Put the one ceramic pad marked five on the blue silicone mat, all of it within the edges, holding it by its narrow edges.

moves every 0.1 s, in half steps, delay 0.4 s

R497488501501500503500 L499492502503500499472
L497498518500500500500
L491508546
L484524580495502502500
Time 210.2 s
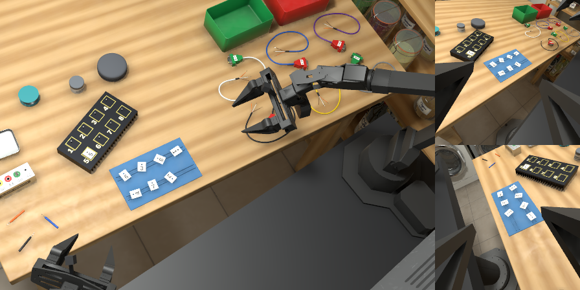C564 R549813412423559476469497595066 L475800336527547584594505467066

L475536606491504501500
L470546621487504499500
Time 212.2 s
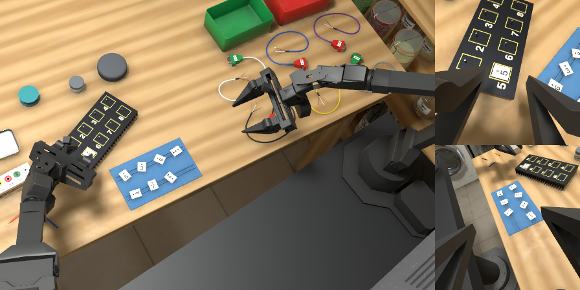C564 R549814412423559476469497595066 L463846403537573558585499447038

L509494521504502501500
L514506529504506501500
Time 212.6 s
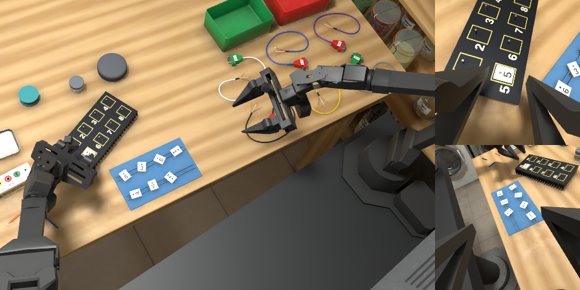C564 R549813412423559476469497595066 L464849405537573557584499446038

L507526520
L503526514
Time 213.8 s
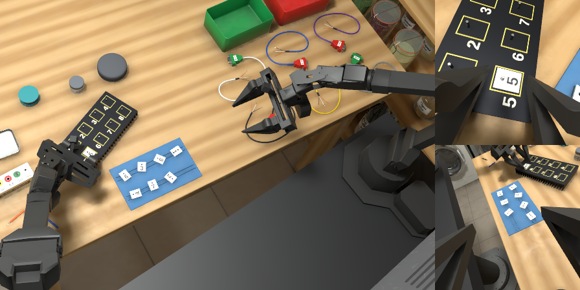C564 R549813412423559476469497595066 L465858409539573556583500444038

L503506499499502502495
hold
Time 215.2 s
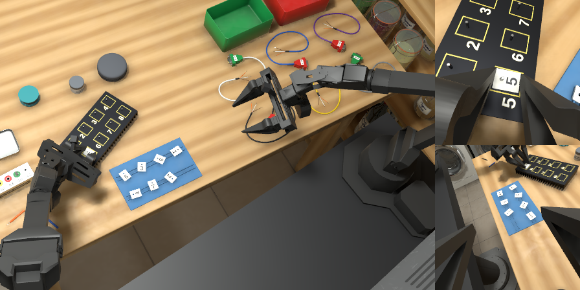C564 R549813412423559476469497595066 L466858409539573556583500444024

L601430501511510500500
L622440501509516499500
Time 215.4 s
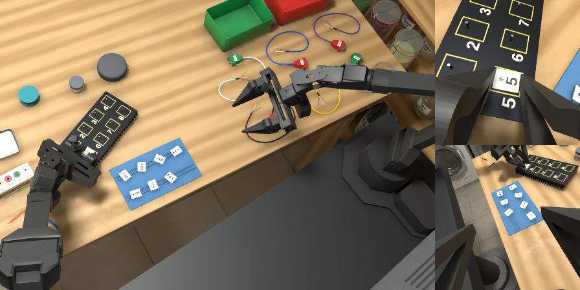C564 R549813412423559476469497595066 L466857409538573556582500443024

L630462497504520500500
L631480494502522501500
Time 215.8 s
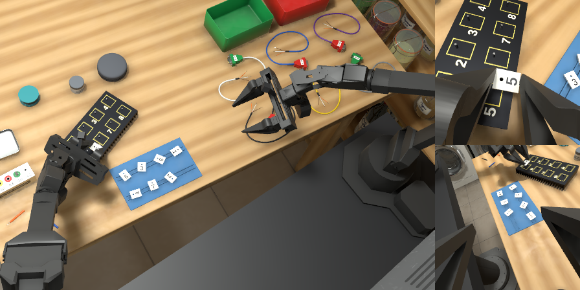C564 R549813412423559476469497595066 L470851410539571559582503442024

L639504490500526500500
L641506491500524500500
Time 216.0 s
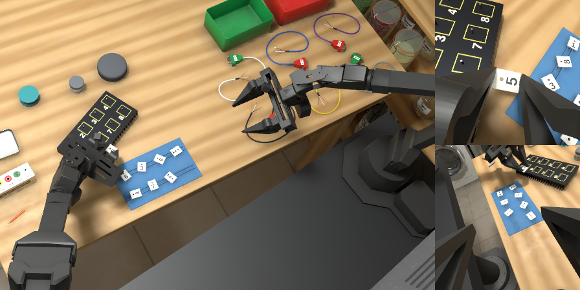C564 R549813412423559476469497595066 L482851408542572555578502438024

L633508494501522498500
L622512496503518499500
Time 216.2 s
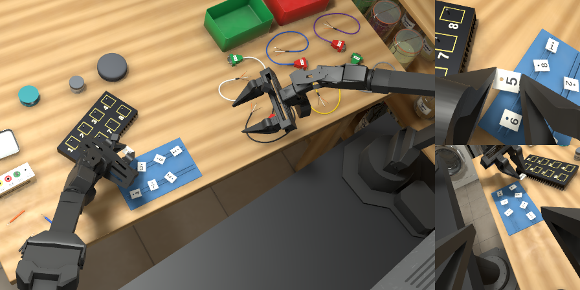C564 R549813412423559476469497595066 L492850407545572553575502433024

L599516500
L575518501
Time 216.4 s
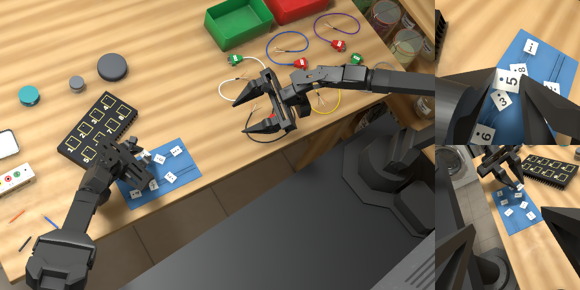C564 R549813412423559476469497595066 L499851406548573550571501430024

L547508506
L527498508
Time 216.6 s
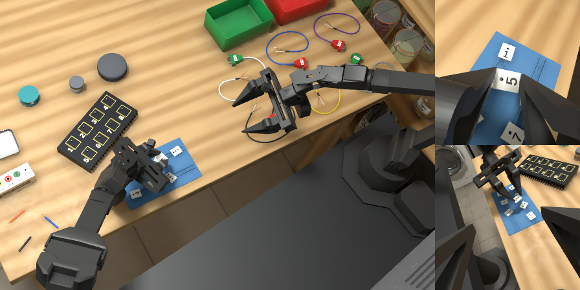C564 R549813412423559476469497595066 L512853405551573545566500425024

L513488510505500498500
hold
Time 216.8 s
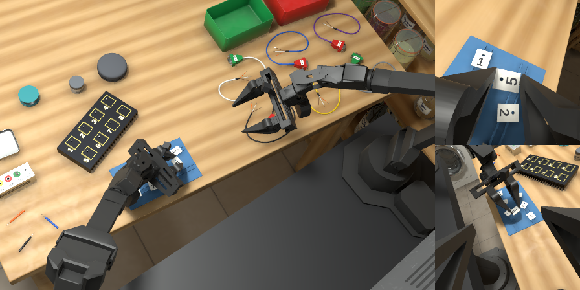C564 R549813412423559476469497595066 L520856404553573542562500422024

hold
L505494510503500499500
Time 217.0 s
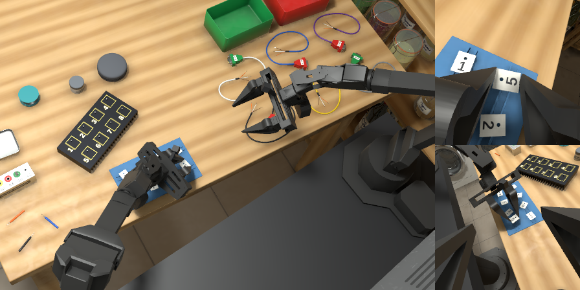C564 R549813412423559476469497595066 L524858403553573542562500421024

L505504510
L505510510
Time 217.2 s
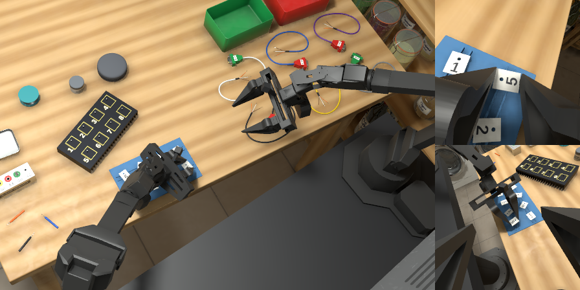C564 R549813412423559476469497595066 L525859403553573542562500421024

L503508510503500499500
L503500510
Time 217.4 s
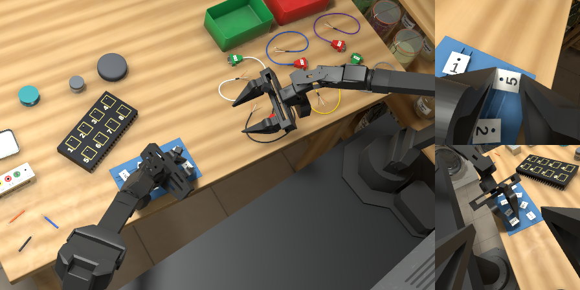C564 R549813412423559476469497595066 L525859403554573542562500421024

hold
hold
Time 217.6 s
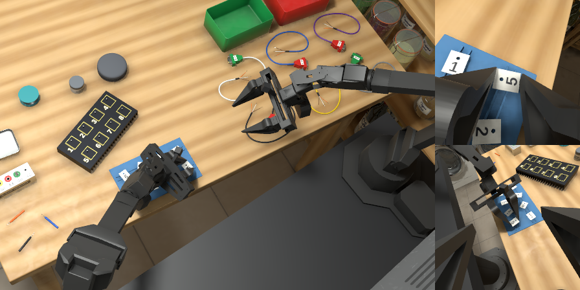C564 R549813412423559476469497595066 L525860403554574542562500421024

L503492510
L503494510
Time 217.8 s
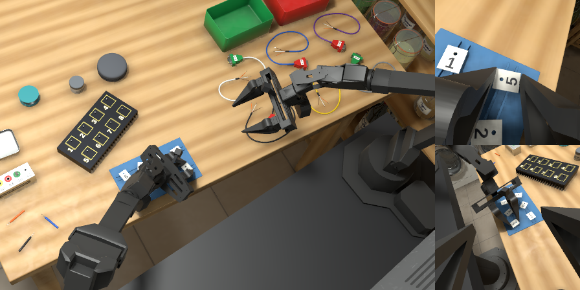C564 R549813412423559476469497595066 L525863403553574541561500421024

hold
hold
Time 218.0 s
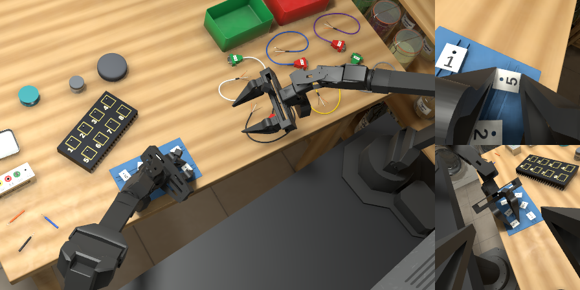C564 R549813412423559476469497595066 L526863403554574541561499421024

L501494509503500499513
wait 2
L503490510
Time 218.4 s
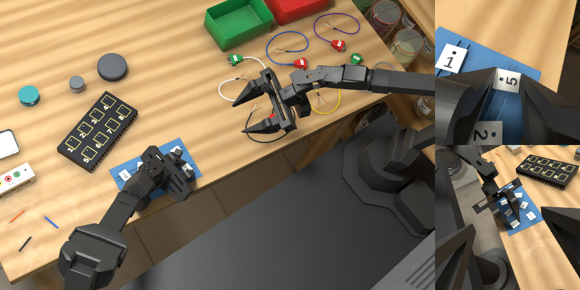C564 R549813412423559476469497595066 L526863403554574541561499421024

L504470512507500498500
L507434520512500496500
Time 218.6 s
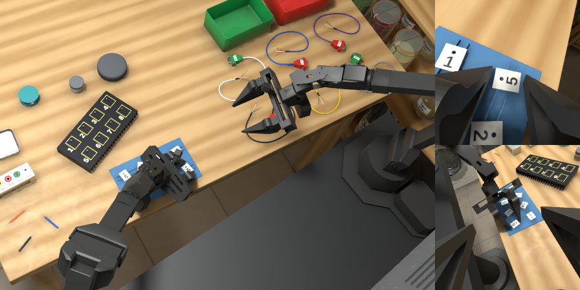C564 R549813412423559476469497595066 L526863403554574541561499421032

L505402521516500493500
L499374514
L490350505517500489500
L477344489516500487500
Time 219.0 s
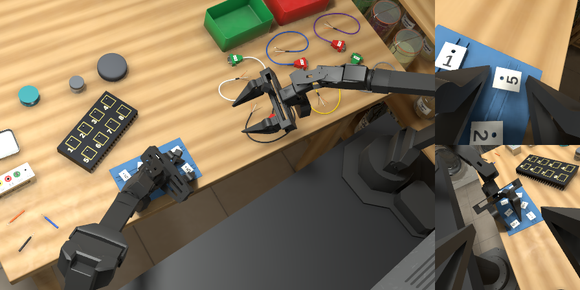C564 R549813412423559476469497595066 L526863403554574541561499421037

L469356481517500485500
L467370481517498485500
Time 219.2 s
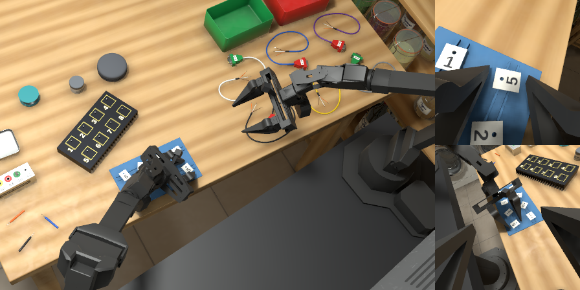C564 R549813412423559476469497595066 L526862403554573541561500421037

L472394485
L482418491
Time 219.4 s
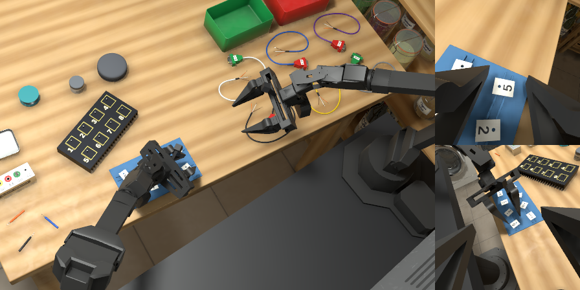C564 R549813412423559476469497595066 L525856403555572543561500421037

L491438496509500493500
L497448501
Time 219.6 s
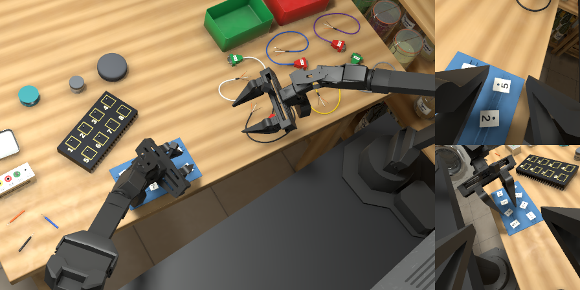C564 R549813412423559476469497595066 L523846401558569544561500421037

hold
hold
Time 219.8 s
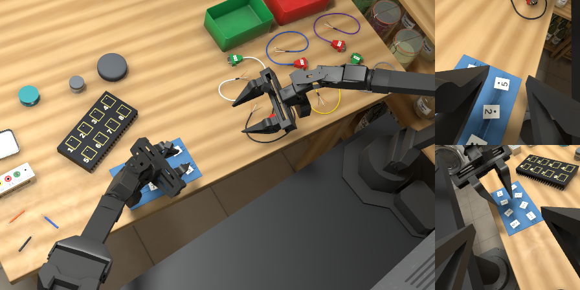C564 R549813412423559476469497595066 L520841400559566546561500421037

hold
hold
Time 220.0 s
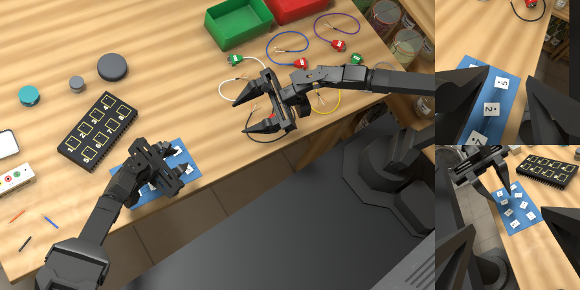C564 R549813412423559476469497595066 L520840399559566546561500421037

hold
hold
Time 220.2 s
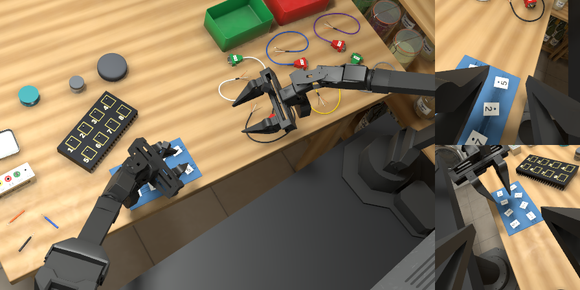C564 R549813412423559476469497595066 L520840399560566546561500421037

hold
hold
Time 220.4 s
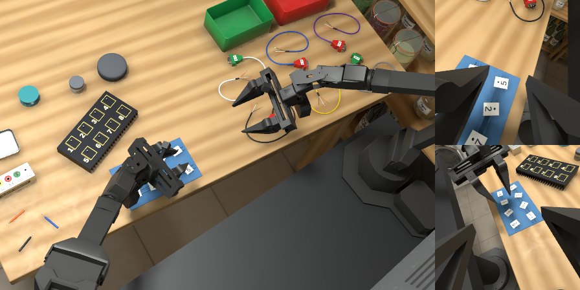C564 R549813412423559476469497595066 L520840399560566546561499421037

hold
hold
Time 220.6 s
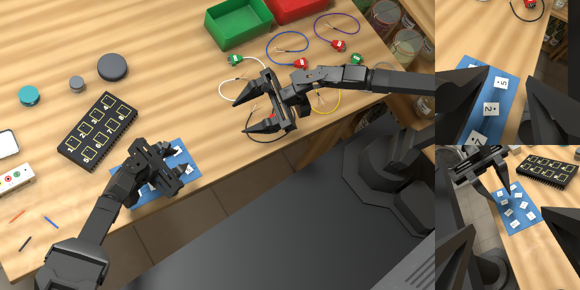C564 R549813412423559476469497595066 L520840399560566546561499421037

hold
hold
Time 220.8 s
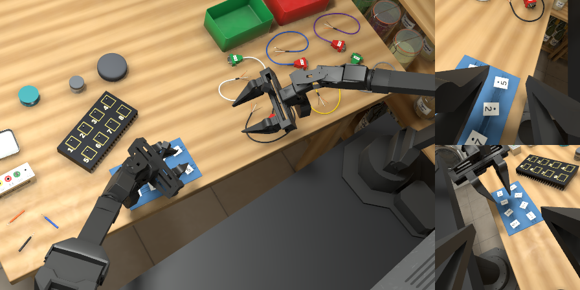C564 R549813412423559476469497595066 L520840399560566546561499421037

done
